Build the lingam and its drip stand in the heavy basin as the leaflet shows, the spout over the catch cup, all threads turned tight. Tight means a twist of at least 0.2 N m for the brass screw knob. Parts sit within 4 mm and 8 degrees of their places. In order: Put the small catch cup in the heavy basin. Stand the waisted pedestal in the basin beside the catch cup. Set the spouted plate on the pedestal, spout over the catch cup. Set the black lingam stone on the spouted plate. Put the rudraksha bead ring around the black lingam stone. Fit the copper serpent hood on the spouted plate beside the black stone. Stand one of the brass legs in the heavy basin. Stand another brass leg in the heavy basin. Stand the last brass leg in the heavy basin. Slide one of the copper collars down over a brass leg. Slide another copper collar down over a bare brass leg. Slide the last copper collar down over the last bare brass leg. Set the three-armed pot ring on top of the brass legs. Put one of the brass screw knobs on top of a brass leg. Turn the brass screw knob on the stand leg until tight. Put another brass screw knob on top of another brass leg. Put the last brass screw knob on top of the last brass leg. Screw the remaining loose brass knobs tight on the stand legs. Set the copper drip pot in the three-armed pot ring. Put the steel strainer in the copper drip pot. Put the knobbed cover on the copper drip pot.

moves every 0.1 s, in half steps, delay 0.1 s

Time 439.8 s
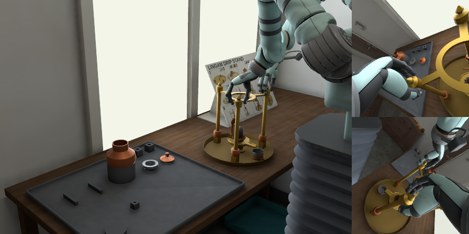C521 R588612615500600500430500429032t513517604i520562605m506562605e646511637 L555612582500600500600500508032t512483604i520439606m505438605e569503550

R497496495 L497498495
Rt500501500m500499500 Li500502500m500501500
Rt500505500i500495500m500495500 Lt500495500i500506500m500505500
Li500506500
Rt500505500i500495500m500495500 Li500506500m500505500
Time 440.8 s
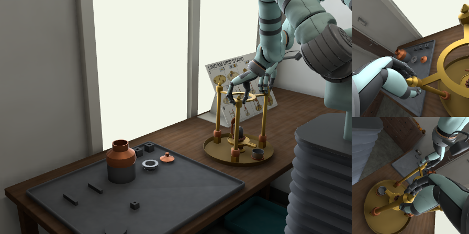C521 R587612615500600500430500429021t513522605i521555606m506557606e646511637 L555612582500600500599500510021t513479604i520446605m505445605e570504551

Rt502520493i498491497m499489496 Lt502478493i498511497m500509497
Ri498490497 L500496496t502479493
R501496497500508500500t501519494m500489496 L500496496500508500500i499512496
R501496497500520500500 L500498496500522500500t501479493
R499496498500534500500 L500498496500534500500
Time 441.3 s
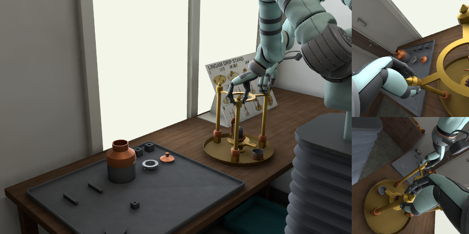C521 R587612615500600500428500430018t513524604i520554605m505556605e647511638 L555612582500600500600500508019t513478604i520446606m505446605e570503551

R499496498501542502500 L501496497500540500500
R499496498501548502500 L501498497500546500500t500482495i498510497m500506498e460500478
R499496498500552500500 L499498498500552500500t500480493m500507497e428510465
R499496498500554500500 L499498498502554499500i498511496e407520455
R499496498502554499500 L499498498502554499500e403530448
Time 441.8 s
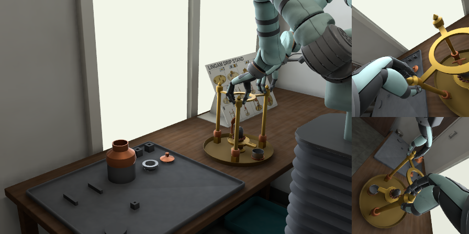C521 R587612615500600500407500464018t510524604i520553605m506556605e652513641 L555612582499600499595500468019t514478604i521446606m506447605e561503545

R500496500500552500500t506520493i499493498m499488495 L501498497500554500500t498481494e406538442
R500496500500552500500 L501498497500552500500t497480493e409544435
R500496500501548502500 L502498499499548498500e425542439
R500496500501540502500 L502498499499540498500t495480493i498513496
R503496501502532499500t508521493 L502498499502532499500
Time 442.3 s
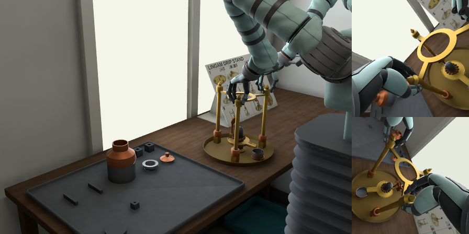C521 R587612615500600500401500513018t509524604i520552605m505556605e654518645 L555612582499600499569500427018t517477604i521445606m505448604e537512530

R503496501502524499500 L503498498502526499500
R501496502500516500500t510521493 L503498498500516500500
R501496502 L504498500500508500500
Rt511520493 Lt492480493i497515495m500504498
hold
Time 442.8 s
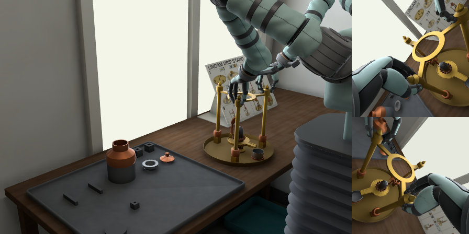C521 R587612615500600500405500532017t508524604i521552605m505556605e652519644 L554612582499600500553501415018t518477604i521444606m505448604e533515524

hold
R503496501502510499500t512520493m500489496 L504498500499510498500
R503496501502526499500 L504498500499526498500t491481493i499515495
R500496500500530500500 L503498498500532500500
R500496500500528500500e474492486 L503498498500528500500
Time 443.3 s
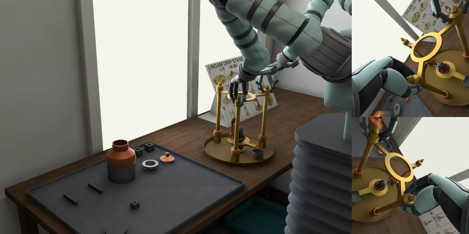C521 R587612615500600500408500540018t509524604i521552605m505556605e650519643 L555612582500600500546500411018t517476604i520444606m504448604e532515522

R503496501501520502500t513520493 L504498500500518500500t490481493
L506498501500510500500
Rt514519493
hold
Rt513519494 L503498501500500500500
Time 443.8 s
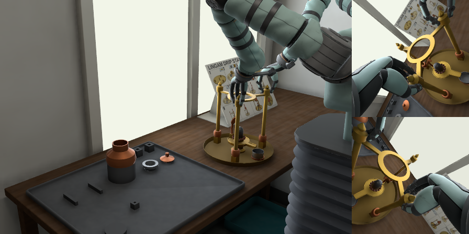C521 R587612615499600500414499552018t509524604i521552605m506556606e646518642 L554612582499600500533501406017t517476604i521444606m504448604e530516519

hold
hold
hold
hold
L503498501500500500500
hold
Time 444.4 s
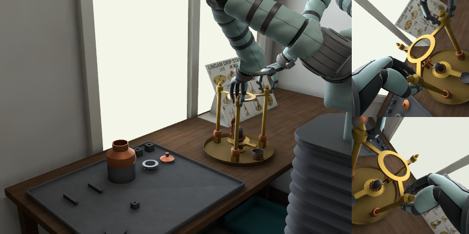C521 R587612615499600500414499552018t510524604i521553605m506556606e646518642 L554612582499600500534501406017t517476604i521444606m504448604e530516519

Lt489481492m501503499
hold
Rt509512496i498495498m499492497 Lt495488496i498510497m501502499
Rt502503500i499499500m500498500 Lt498497500i500502500m500501500
Rt500499500i500501500m500501500 Lt500501500i500499500m500499500
Rt500499500i500502500m500501500 Li500499500m500498500
Rt501499500i500502500m500502500 Lt499501500i500498500m500497500
Rt501498500i500502500m500503500 Lt499502500i500497500m500496500
Rt501495500i500506500m500505500 Lt498505500i500495500m500493501
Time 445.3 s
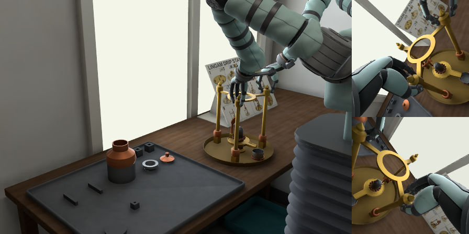C521 R587612615499600500415499552023t509521604i521555605m505558606e646518642 L554612582499600500534500406022t517479604i521442606m504447604e530516519

Rt502495500i499506500m500503499 Lt497505500i499496499m501493501
Rt502497500i499504500 Lt496503500i499498499
Lt497500500
Li499500500
Rt501500500
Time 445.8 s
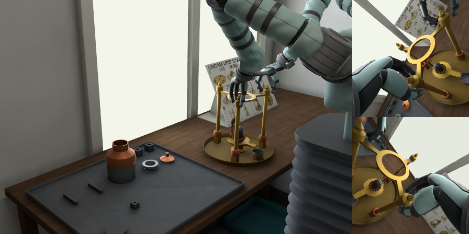C521 R587612615499600500415499552032t512517604i520561605m505562605e646518642 L554612582499600500534500406032t513483604i520438605m505439605e530516519

Li500501500
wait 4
R500498500 L502498499500502500500
hold
R501498497 L502496499499502498500
hold
hold
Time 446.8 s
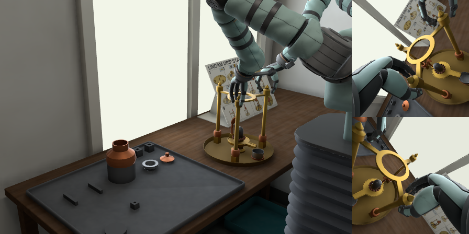C521 R586612615499600500415499552032t513517604i520561605m505562605e646518642 L555612582500600500533500405032t513483604i520438605m505439605e530516519

R502484499 L503484498
R502470499 L503468498
R503454501 L502448499
R506446506 L496438498t500503500i500497500m500497500
R517454523 L475448495t500509500i500491500m500491500e508472457
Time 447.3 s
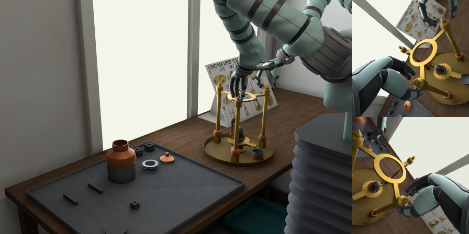C521 R586607615499600500415499552032t513517604i520561605m505562605e649514640 L554606582500600500532500405032t513483604i520439605m505439605e533510516

R525470543 L450466492500498500500t500514500i500486500m500486500e485502443
R533486559499496503500 L424488489t500517500i500483500m500483500e467530438
R536498567500492507500 L406502487500498500500e462544437
R531506556501488513500 L399506484e466550439
R525510539502486518500 L401506483501498502500e476544447
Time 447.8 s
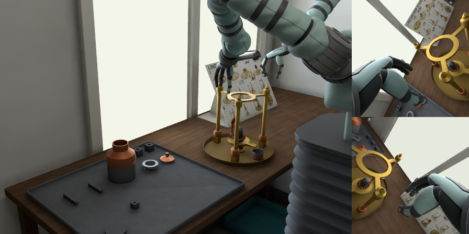C521 R593600628496600500413497549032t513517604i520561605m505562605e669513644 L538599580501600500534500406067t513500605i520420605m505420605e528512501

R523510528501484521500 L404508480501496502500e481540455
R521512525501482523500 L403512479499494503500e486532471
R517512523502480525500 L404518476499492503500e489526483
R517512523502480525500 L407524477500490500500e487534487
R514512522502480525500 L409530473500488500500e486538490
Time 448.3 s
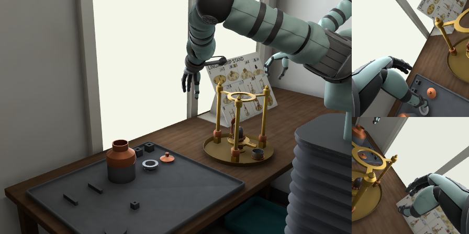C521 R598604637477597499409478534033t513517604i520561605m505562605e689526649 L511603575500600500538500407072t513503604i520418605m505418605e523522490

R513512520502478525500 L412536471501486502500e488534496
R513512520502478525500 L415542467501484502500e490528506
R515512519502480525500 L420542468499482503500e489532509
R512510516500484522500 L435536473499484503500e489532509
R508508509499486517500 L448530478501488502500e493526507
